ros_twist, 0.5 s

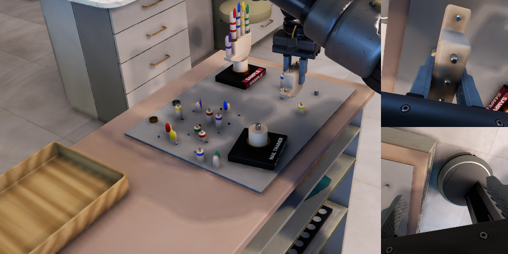R 400 -220 260, 0 0 -100, -68 -73 0, 110. L 461 120 133, 1 0 -100, 89 46 1, 28. Camera -331 851 708, 74 -38 -56, -51 -86 -8

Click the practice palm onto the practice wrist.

right_twist: {linear: {x: 0.000, y: 0.000, z: 0.000}, angular: {x: 0.00, y: 0.00, z: 0.00}}
right_gripper: {position: 0.110}
left_twist: {linear: {x: -0.082, y: 0.214, z: 0.039}, angular: {x: -0.01, y: 0.01, z: 0.15}}
left_gripper: {position: 0.000}
